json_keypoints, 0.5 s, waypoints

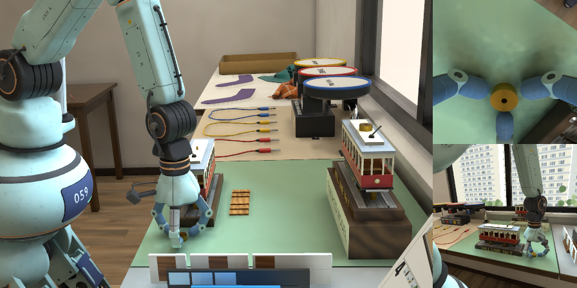R 368 -154 2, -1 0 -100, -13 99 0, 33, tips 0 -25 132, 21 12 132, -21 12 132. Base. Camera 654 -997 478, -22 93 -30, 98 21 -6
{"arm": {"points": [368.8, -153.8, 122.2, 371.5, -180.1, 2.2, 364.8, -127.3, 2.3], "thumb": [0.0, -25.0, 132.1], "index": [21.1, 12.4, 132.0], "middle": [-21.1, 12.0, 132.1]}, "base": [0.0, 0.0, 0.000]}

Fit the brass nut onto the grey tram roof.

{"arm": {"points": [367.2, -153.9, 121.5, 370.0, -172.5, 1.5, 365.5, -134.5, 1.6], "thumb": [0.0, -17.7, 132.6], "index": [15.2, 8.4, 132.4], "middle": [-13.0, 7.4, 132.8]}, "base": [-0.4, -0.1, 0.000]}
